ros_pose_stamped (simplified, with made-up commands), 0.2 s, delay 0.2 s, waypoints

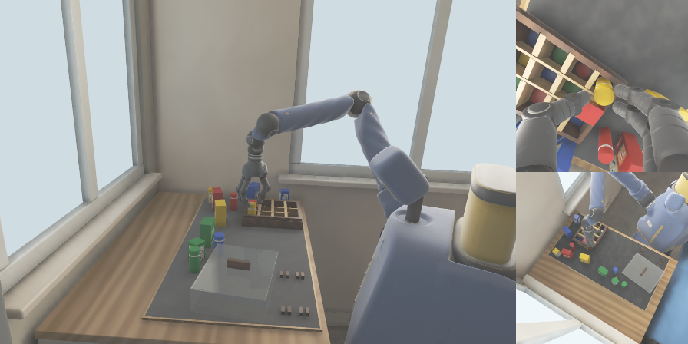R 680 -156 111, 0 1 -100, 53 85 1, 36, tips 0 -30 177, 15 28 178, -15 29 178. Base. Camera -16 1051 672, 47 -83 -30, -86 -50 4
pose: {position: {x: 0.6798, y: -0.1558, z: 0.1106}, orientation: {x: -0.276, y: -0.961, z: -0.004, w: 0.000}}
gripper: {position: 0.0362}
thumb: {thumb_x: 0.0000, thumb_y: -0.0299, thumb_z: 0.1767}
index: {index_x: 0.0152, index_y: 0.0285, index_z: 0.1782}
middle: {middle_x: -0.0152, middle_y: 0.0291, middle_z: 0.1778}
base: {forward: 0.0000, left: 0.0000, turn_left: 0.000}

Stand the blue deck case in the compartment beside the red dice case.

pose: {position: {x: 0.7114, y: -0.2099, z: 0.1429}, orientation: {x: -0.224, y: -0.975, z: -0.004, w: -0.001}}
gripper: {position: 0.0817}
thumb: {thumb_x: 0.0000, thumb_y: -0.0532, thumb_z: 0.1768}
index: {index_x: 0.0152, index_y: 0.0519, index_z: 0.1783}
middle: {middle_x: -0.0152, middle_y: 0.0502, middle_z: 0.1778}
base: {forward: -0.0001, left: 0.0004, turn_left: 0.001}
